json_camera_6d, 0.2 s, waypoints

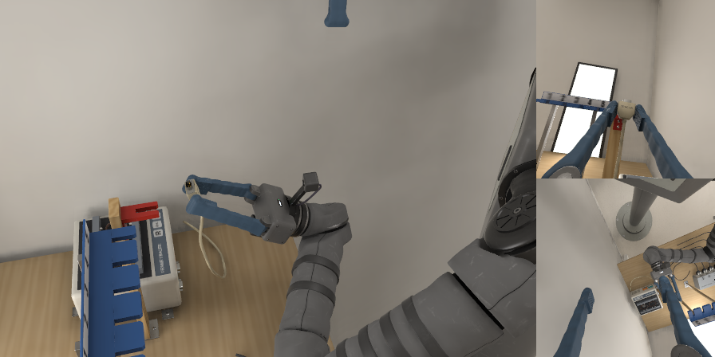R 99 -276 827, 0 75 66, 0 66 -75, 124. L -111 26 830, -85 -23 -47, -23 -64 73, 30. Camera 883, 0 -75 -66
{"right": {"position": [0.099, -0.276, 0.827], "rotation": [1.000, 0.006, -0.001, -0.005, 0.658, -0.753], "gripper": 0.124}, "left": {"position": [-0.111, 0.026, 0.830], "rotation": [0.469, -0.733, -0.493, -0.229, -0.640, 0.734], "gripper": 0.030}}

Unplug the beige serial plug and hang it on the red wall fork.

{"right": {"position": [0.099, -0.276, 0.827], "rotation": [1.000, 0.006, -0.001, -0.004, 0.657, -0.753], "gripper": 0.124}, "left": {"position": [-0.123, 0.016, 0.814], "rotation": [0.556, -0.708, -0.435, -0.237, -0.638, 0.733], "gripper": 0.021}}
